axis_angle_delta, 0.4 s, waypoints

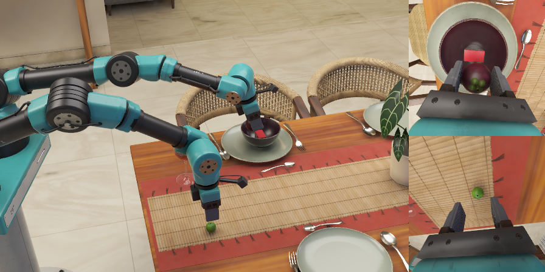R 779 -213 85, 5 2 -100, 27 -96 0, 53. L 917 231 105, 29 6 -95, 20 -98 0, 55. Camera 875 -1411 1163, -7 82 -56, 100 6 -3

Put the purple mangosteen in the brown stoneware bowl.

right position: 0.2 0.1 -1.8; rotation: -0.04 -0.98 -0.18 0.2
left position: 0.0 0.1 -0.4; rotation: 0.74 0.29 0.61 0.1; gripper: 5.3
